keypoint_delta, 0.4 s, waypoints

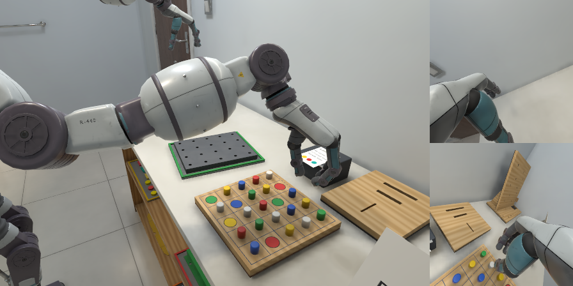R 203 348 508, 1 100 1, 77 0 -64, 22, tips 21 37 153, 34 79 155, 9 79 155. L -140 171 1278, 0 100 0, -77 0 -64, 119, tips 22 14 152, 30 -130 154, 6 -130 154. Camera 512, -1 47 88, 100 3 0

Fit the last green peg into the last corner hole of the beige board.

R476472499497499500497500500t500499500i500499500 L500500500500501500500501500
